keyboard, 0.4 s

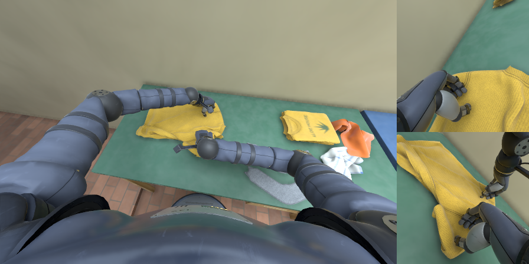R 7 590 289, -1 100 1, -8 -1 100, 25, tips 15 27 124, 21 67 125, 4 67 126, -12 68 121, -28 69 109. L 55 592 497, 2 100 1, -71 2 -71, 24, tips 15 -28 124, 21 -67 125, 4 -67 125, -12 -67 121, -27 -70 110. Base. Head 3 58. Camera 1409, 0 85 53, 100 0 0

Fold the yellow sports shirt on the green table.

R> a2 f3 s11 L> f2 x1
